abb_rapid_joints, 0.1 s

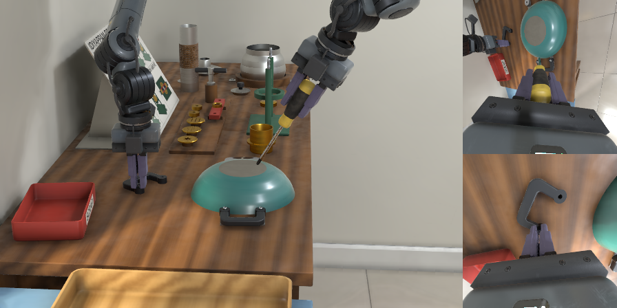R joints 28 12 -79 52 -39 -39 46, 335 -84 26, 0 0 -100, -86 51 0, 9. L joints -3 70 -87 126 18 -29 112, 124 189 232, 28 -41 -86, -50 70 -50, 30. Torso joints 739. Base. Camera 904 1323 643, -46 -82 -35, -87 49 -1
T_ROB_R: MoveAbsJ [27.9,11.8,-79.2,51.8,-39.5,-38.7,45.6], vmax, fine, tool0;
T_ROB_R: g_MoveTo 8.5;
T_ROB_L: MoveAbsJ [-2.6,70.0,-87.0,126.3,18.3,-29.2,111.6], vmax, fine, tool0;
T_ROB_L: g_MoveTo 29.9;
Set_torso [739.4];
Set_base [0.0,0.0,0.0];

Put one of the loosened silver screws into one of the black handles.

T_ROB_R: g_MoveTo 19.9;
T_ROB_L: MoveAbsJ [-2.6,70.0,-87.0,126.3,18.4,-29.1,111.6], vmax, fine, tool0;
T_ROB_L: g_MoveTo 0.2;
Set_base [0.1,0.0,0.0];
